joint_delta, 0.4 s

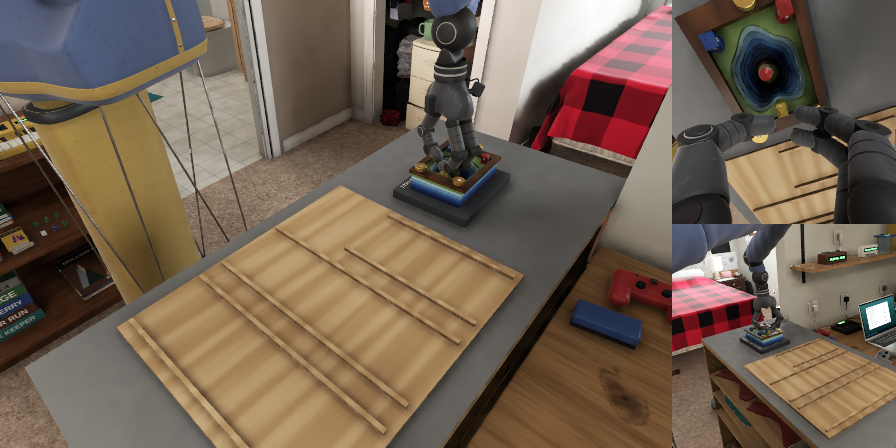R joints 104 5 -125 87 -59 11 -148, 810 69 959, 6 -4 -100, 76 -64 7, 19, tips 0 -22 158, 15 20 160, -15 19 160. Torso joints 808. Camera 953 -728 1438, -35 69 -63, 91 42 -4

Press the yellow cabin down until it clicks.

R501491489480496493490500t500500500i500500500m500500500
